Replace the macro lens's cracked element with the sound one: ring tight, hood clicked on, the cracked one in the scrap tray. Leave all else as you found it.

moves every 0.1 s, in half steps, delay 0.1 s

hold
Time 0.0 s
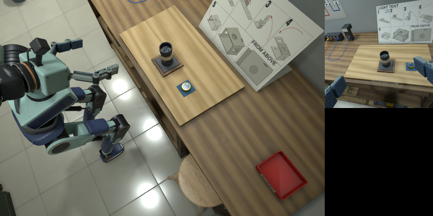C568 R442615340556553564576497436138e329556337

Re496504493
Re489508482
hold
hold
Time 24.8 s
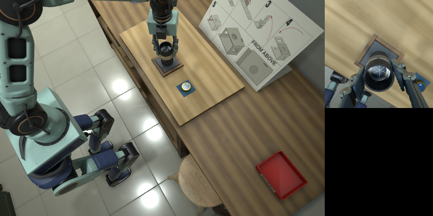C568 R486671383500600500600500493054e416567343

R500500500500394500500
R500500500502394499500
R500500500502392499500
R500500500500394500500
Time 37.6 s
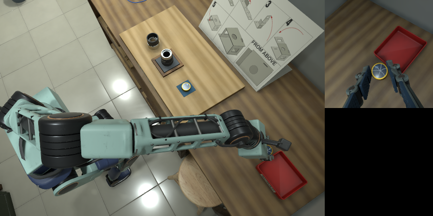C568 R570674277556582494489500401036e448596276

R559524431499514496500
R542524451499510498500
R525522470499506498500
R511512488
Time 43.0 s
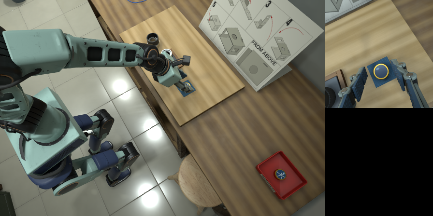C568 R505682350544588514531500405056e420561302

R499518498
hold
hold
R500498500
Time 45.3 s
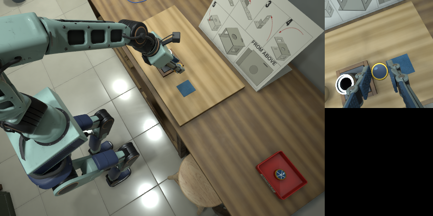C568 R495667368542589521545500411036e412557302

R456476577502482499500e496496509
R460490570502484501500e502500514
R472508548501488502500e510504514
R488520522500494500500
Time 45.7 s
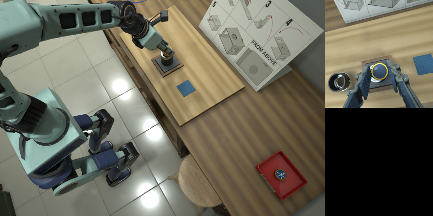C568 R486664382539589525555500417036e412557305

R496516507
hold
hold
hold
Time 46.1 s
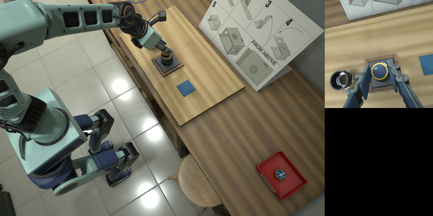C568 R486666383539588526556500417036e413557306

R502506499
R500514500
R500518500
R500514500500498500500
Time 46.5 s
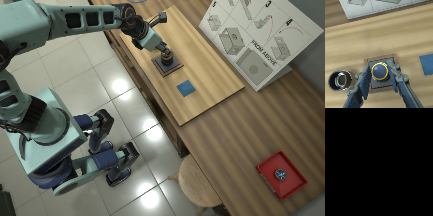C568 R486668383539588526556500417036e414558306

R500508500
hold
hold
R500502500500500500514
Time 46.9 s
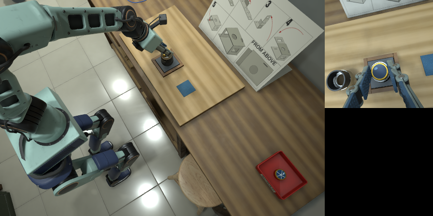C568 R486670383539588526556500417036e415558307

hold
hold
hold
R501496502
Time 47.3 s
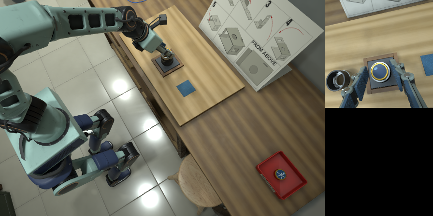C568 R486670383539588526556500417050e415558307

R499480504
R494464508497498503506
R484464525491494513500
R473478545485490521510
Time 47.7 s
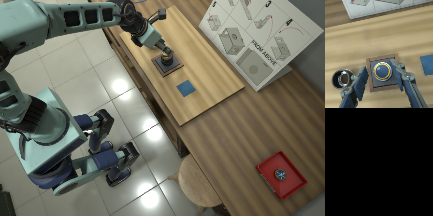C568 R484664385535591525558500419056e415558305

R468492557482486524500
R465502560480486524506
R467510557480486524500
R467516557480486524506
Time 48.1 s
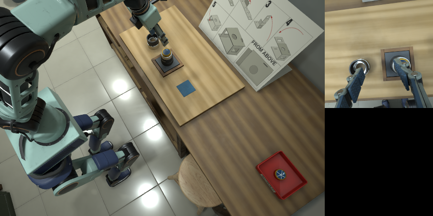C568 R477664398515598513566500425068e429567314

R467522553481488522500
R472530548482488518500
R480532533487492512500
R488530518493496506500
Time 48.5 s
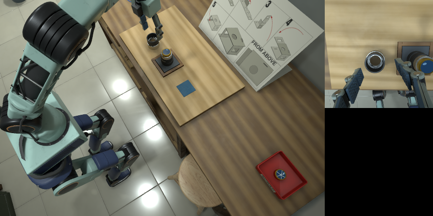C568 R471670408501600501572500431073e439578328

R497518505
R501504502
R501500502500500500500
hold
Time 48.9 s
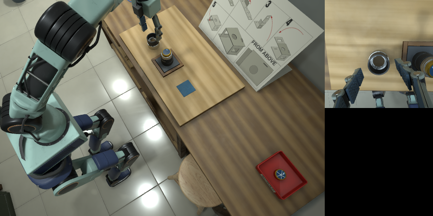C568 R471672408500600500572500431073e440580329

R500500500
R501502498
R500520500
R500540500
